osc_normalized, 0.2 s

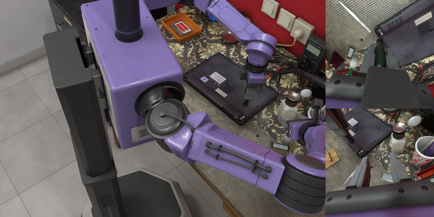R 512 -169 177, 20 79 -58, 97 -24 0, 42. L 447 -13 165, 0 -1 -100, 36 93 -1, 23. Base. Camera -107 -685 1096, 21 59 -78, 94 -34 -1

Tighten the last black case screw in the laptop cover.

[0.000, 0.000, 0.000, 0.000, 0.000, 0.000, 0.11, 0.001, -0.002, 0.000, 0.002, 0.008, 0.703, 1.00, 0.000, 0.000, 0.000]
